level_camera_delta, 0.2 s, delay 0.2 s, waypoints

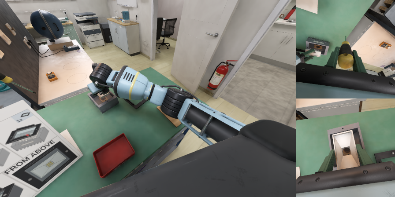R -274 389 425, -44 80 42, 69 0 72, 55. L -555 181 302, 1 94 33, -83 -18 53, 33. Base. Head -18 47. Camera 499, 0 73 69, 100 0 0

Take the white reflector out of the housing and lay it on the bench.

R570490440499500499497 L500500500500500500467 B500500500 E501500
